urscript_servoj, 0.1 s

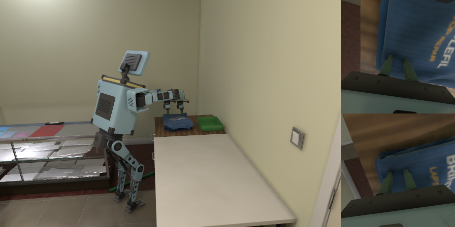R joints 113 17 -111 58 -89 70 82, 652 -185 67, 13 -11 -99, -64 -77 0, 30. L joints 99 -5 -87 60 75 -83 25, 537 -86 70, 5 -6 -100, -64 -76 2, 30. Torso joints 440. Base. Camera -995 -1624 875, 67 66 -34, 70 -72 -1
servoj([1.9644, 0.3040, -1.9424, 1.0187, -1.5500, 1.2292, 1.4346]) # right
rq_move(186) # right
servoj([1.7352, -0.0880, -1.5192, 1.0539, 1.3162, -1.4444, 0.4441]) # left
rq_move(186) # left
set_torso([0.440])
set_base([0.000, 0.000, 0.0000])

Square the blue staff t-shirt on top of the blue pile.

servoj([1.9586, 0.3026, -1.9430, 1.0118, -1.5514, 1.2243, 1.4311]) # right
servoj([1.7306, -0.0896, -1.5213, 1.0493, 1.3131, -1.4401, 0.4417]) # left
